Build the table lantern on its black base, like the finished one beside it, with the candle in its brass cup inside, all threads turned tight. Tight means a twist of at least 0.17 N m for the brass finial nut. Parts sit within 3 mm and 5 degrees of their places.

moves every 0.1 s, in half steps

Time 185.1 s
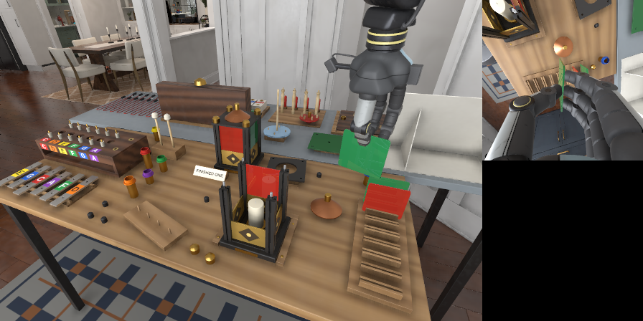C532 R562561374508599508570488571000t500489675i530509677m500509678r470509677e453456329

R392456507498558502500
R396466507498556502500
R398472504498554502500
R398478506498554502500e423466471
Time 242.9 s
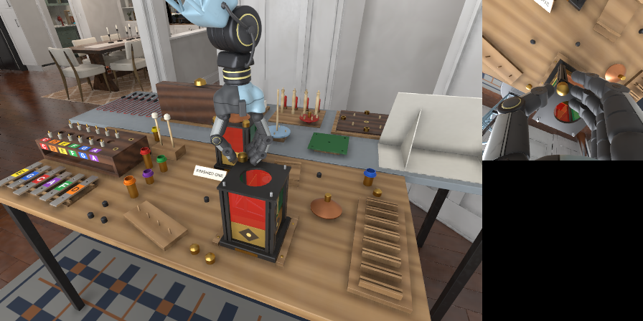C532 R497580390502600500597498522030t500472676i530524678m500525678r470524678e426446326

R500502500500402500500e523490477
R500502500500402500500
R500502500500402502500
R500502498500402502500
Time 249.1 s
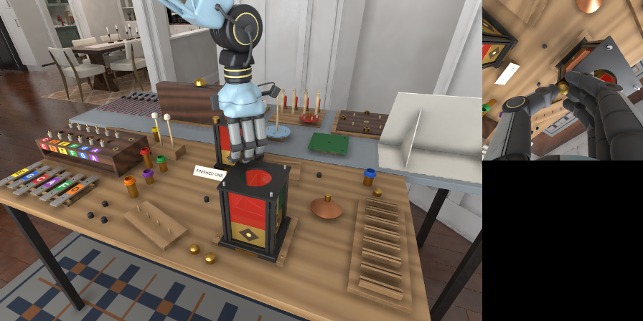C532 R497580391501600499535499406018t500481675i530513676m500522678r470512675e411454339

R501508496498602500500
R499508496500570500500
hold
R499508496498506500500
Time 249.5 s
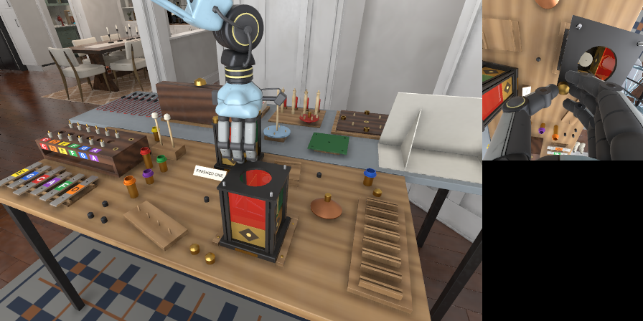C532 R498580391500600499478499403018t500480675i530513676m500522678r470512675e406458344

Rt500507498m500488495
Rr500501501
Rt500504499m500493498r500501500
R500506498t500501500m500499500r500499500
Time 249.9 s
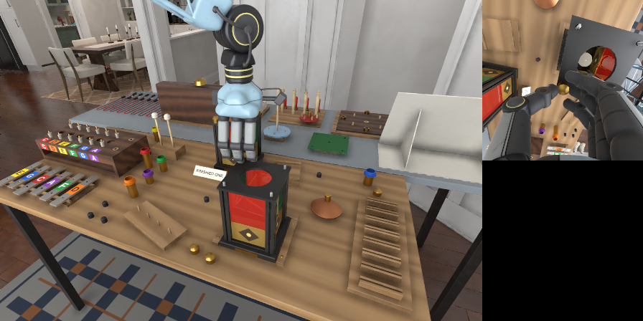C532 R498580391500600499478499403018t500480675i530513676m500522678r470513676e406458344

R500506498500482500500t500499500m500501500r500500499
R500506498500444500500i500501500r500501500
R499504496500410500500t500499500i500502500m500501500r500502500
R500502498498396500500t500499500i500502500m500501500r500502500
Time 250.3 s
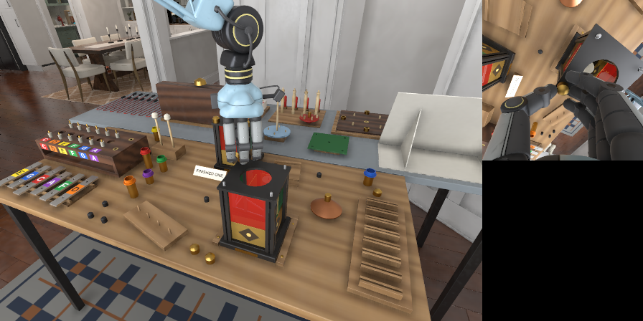C532 R497580390500600499519499402023t500477675i530514676m500524678r470513675e410455341

R500502498500394500500t500497499i500505500m500504500r500504500
R498502498500394500500i500504500m500503500
R500502498500396500500m500501500
R500500500500398500500t500499500
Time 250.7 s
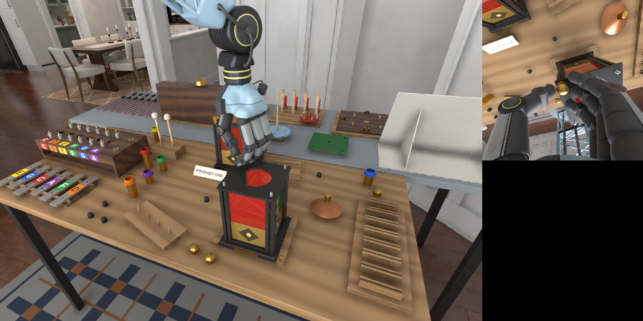C532 R497580390501600499574498433028t500475674i530518676m500526678r470517675e417450333

R500502502500398500500i500504501r500505501
R502500500500398500500t500499501i500505502r500506502
R500502498500398500500i500505502r500506502
R500502500502400500500t500499501i500504501e524488472
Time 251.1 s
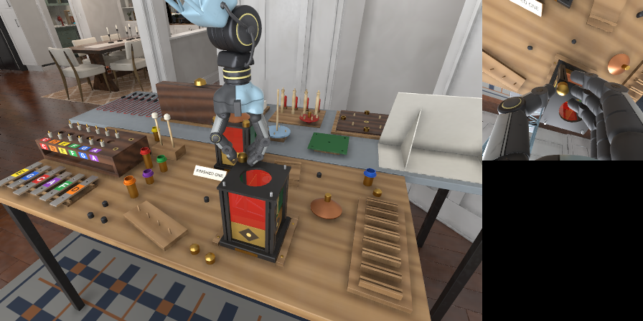C532 R497580390502600499600498506029t500474675i530523678m500526678r470523677e424447327

R500502498500402500500m500499500r500503501
R500502500500404500500
R500502500500402500500
R500502500500402500500
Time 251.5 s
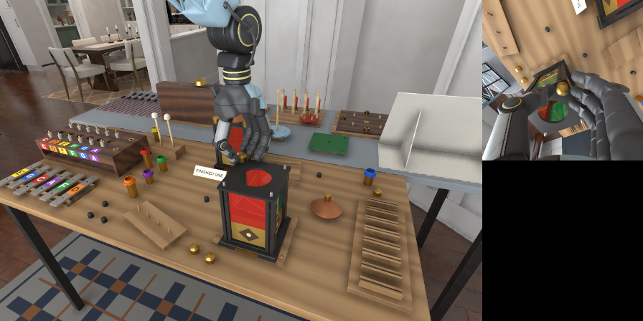C532 R497580390502600501574498567028t500473676i530525678m500525678r470525678e429445323

R500502500500402500500
R500502500500404500500
R502502498500402500500
R500502498500402500500
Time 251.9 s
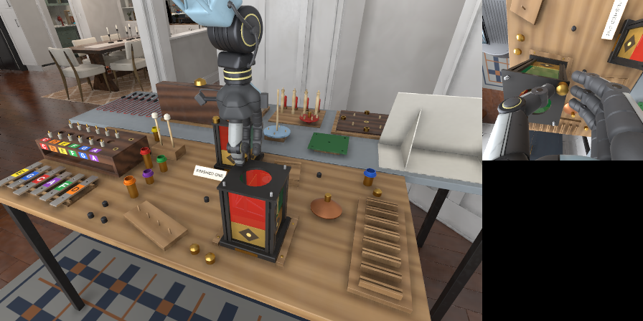C532 R498580390501600501515498599028t500473676i530525678m500525678r470525678e434444319

R500502500498402500500
R500502500498404500500
R502504500500404500500
R502502498500402502500
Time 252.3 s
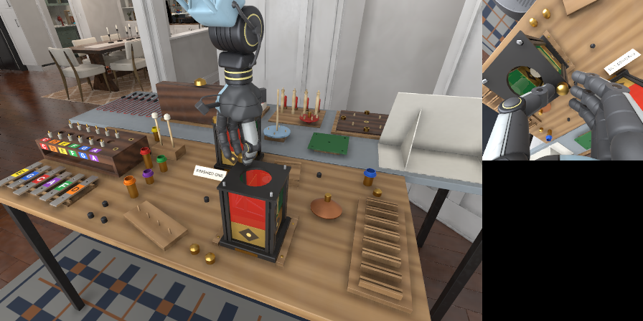C532 R497581390500600501458499591028t500473676i530525678m500525678r470525678e440444315

R500502500500402502500
R500502502500402500500
R500502500500402500500
R500502500500402500500
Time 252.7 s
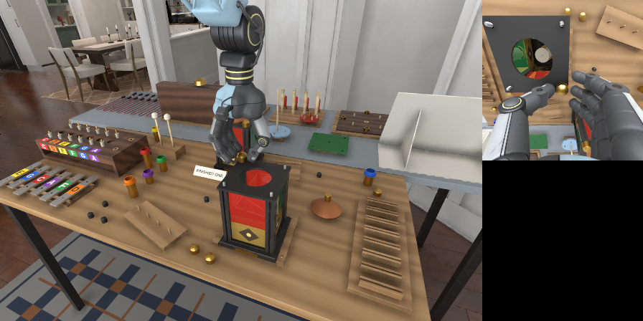C532 R497580390499600501410499544028t500473676i530525678m500525678r470525678e445444312

R500502500500402500500
R500502500500402500500e515500490
R500502500500406500500
R500504500500434500500
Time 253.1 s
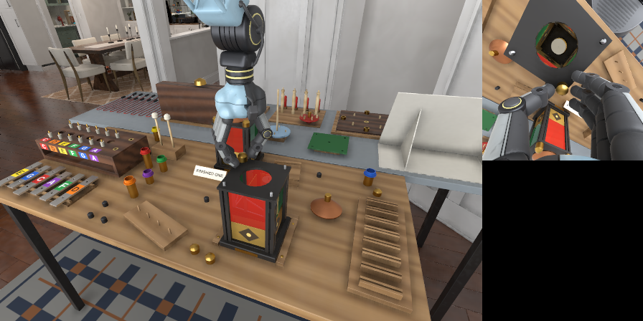C532 R497580390499600499404499471028t500473676i530525678m500525678r470525678e449444310

R500504500500470500500
hold
R498502500500500500500
R500502500
Rt500502500i500498500m500496499r500497500
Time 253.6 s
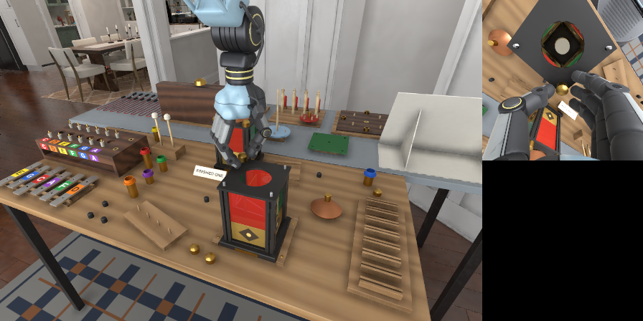C532 R497581390499600499406499465028t500473676i530525678m500525678r470525678e450444310

Rt500504500i500496500m500494499r500495500
Rt500504500m500495500
Rt500504500i500496500m500496500r500496500
Rt500502500i500499500m500499500r500499500
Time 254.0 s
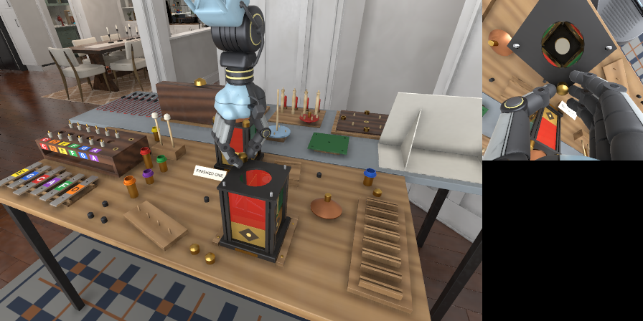C532 R497581390499600499406499465022t500476676i530520678m500521678r470519678e450444310

R500502500t500513495i500495498m500493497r500494498
Rt500523490i500490496m500488495r500489496
Rt500525489i500489496m500486495r500489496
R498502498500504500500i500492498m500484495r500492497
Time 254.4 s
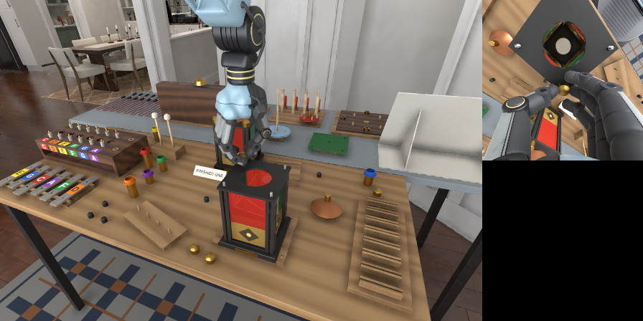C532 R498581390499600499406499465018t500480675i530511674m500522678r470509674e450445310

R496500499500518500500t500520492
R496500499500538500500t500517493i500500501r500499500
R496500499500566500500t500514494i500502501m500486495r500502501
R496502499500588500500t500511496i500503501m500488496r500504502
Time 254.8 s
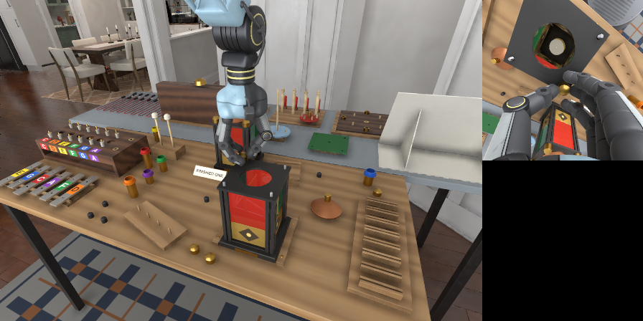C532 R498581390499600500400499497018t500481675i530510675m500523678r470508674e448444311

R496502501500600500500t500509497i500504501m500489497r500504502
R496502501500602500500t500508497i500504501r500504501
R496502501500602500500t500507497i500503501m500488496r500503501
R496502503500600500500
